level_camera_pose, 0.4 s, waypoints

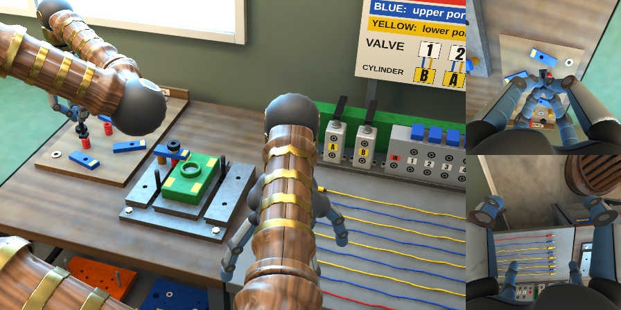R 72 730 659, 0 100 0, -34 0 94, 195, tips 0 -110 179, 109 0 179, 0 109 179, -109 0 179. L -431 794 1227, 0 100 0, -82 0 -58, 5, tips 0 12 178, 12 0 178, 0 -13 178, -13 0 178. Base. Camera 952, -2 61 79, 100 3 0
R518682415500600500466500594195t500500500i500500500m500500500r500500500 L392698557500600500418500442005t500500500i500500500m500500500r500500500 B500500500

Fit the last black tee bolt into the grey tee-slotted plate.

L421694531500600499415500447000t500476484i466500474m500533475r534500474
